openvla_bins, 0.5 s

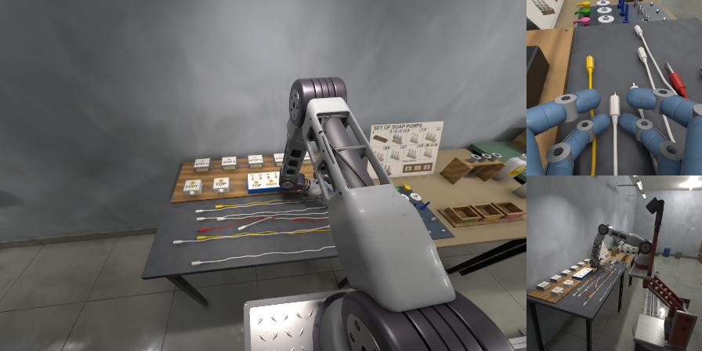R 322 98 833, 87 35 35, 0 70 -71, 22, tips 18 -19 131, 18 19 130, -18 13 147, -18 -13 147. Base. Head -6 45. Camera 692, 0 -71 -70

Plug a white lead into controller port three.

132 134 133 128 128 128 45 128 128 128 128 128 128 128 128 128 128 128 128 128 128 128 128 128
